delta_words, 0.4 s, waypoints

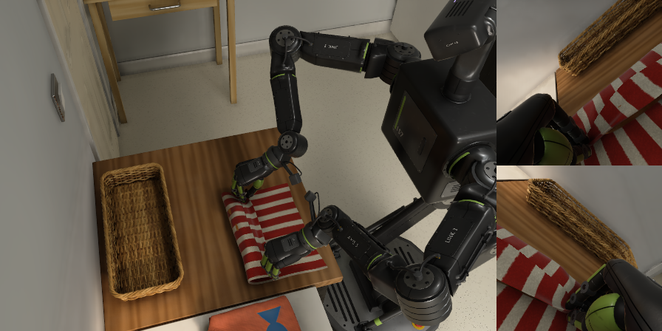R -12 1119 831, -20 98 -5, -95 -20 -24, 0, tips 15 38 125, 24 47 125, 4 49 125, -13 48 122, -28 50 110. L 63 1120 612, -20 98 -5, 95 20 23, 0, tips 15 -38 125, 19 -50 125, 5 -48 125, -13 -48 122, -27 -50 109. Base. Camera 1156, 0 76 65, 100 0 0

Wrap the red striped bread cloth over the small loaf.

R left 1 down 1 away 1 tipaway 0 open 33t500485499i497524500m499521500r501522500l500521500 L down 1 near 1 tipaway 0 open 31t500514499i502478501m499479501r501482499l499480500 B500500500
